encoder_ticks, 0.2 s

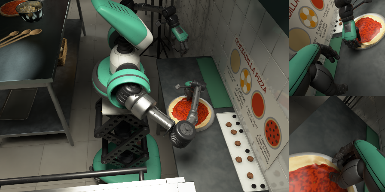R joints 70 44 -81 114 86 -55 -24, 370 2 37, 0 1 -100, 2 100 1, 22, tips 15 26 124, 21 63 127, 4 63 126, -13 67 124, -29 67 110. L joints 114 89 -89 138 108 -67 -3, 330 190 236, 1 1 -100, -59 81 0, 62, tips 15 -8 124, 24 -85 125, 6 -86 125, -9 -40 66, -21 -39 59. Torso joints 308. Base. Camera 32 -1015 1162, 6 68 -73, 100 -9 -1
2845,2545,1122,3350,3023,1423,1778,22,15,26,124,21,63,127,4,63,126,-13,67,124,-29,67,110,3346,3060,1041,3623,3277,1286,2016,62,15,-8,124,24,-85,125,6,-86,125,-9,-40,66,-21,-39,59,308,0,0,2048

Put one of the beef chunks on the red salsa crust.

2848,2574,1134,3365,3044,1413,1762,36,15,21,124,21,73,126,4,72,125,-13,73,122,-28,75,109,3346,3059,1041,3623,3277,1286,2017,62,15,-8,124,24,-86,125,6,-86,125,-10,-40,65,-20,-39,59,308,0,0,2048
